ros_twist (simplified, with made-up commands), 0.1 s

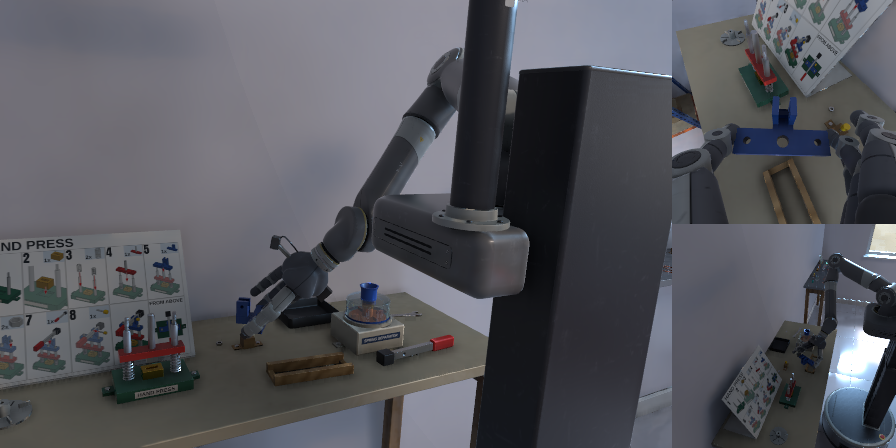R 455 249 139, 35 61 -71, 87 -49 1, 113, tips 0 -71 176, 30 95 176, 0 65 179, -30 95 176. Base. Camera -539 572 558, 88 -44 -20, -43 -90 5

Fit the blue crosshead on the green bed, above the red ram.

twist: {linear: {x: 0.036, y: 0.136, z: 0.065}, angular: {x: 0.00, y: -0.03, z: -0.66}}
gripper: {position: 0.098}
thumb: {thumb_x: 0.000, thumb_y: 0.000, thumb_z: 0.000}
index: {index_x: 0.000, index_y: 0.000, index_z: 0.000}
middle: {middle_x: 0.000, middle_y: 0.000, middle_z: 0.000}
ring: {ring_x: 0.000, ring_y: 0.000, ring_z: 0.000}
cmd_vel: {linear: {x: 0.000, y: 0.000}, angular: {z: 0.00}}
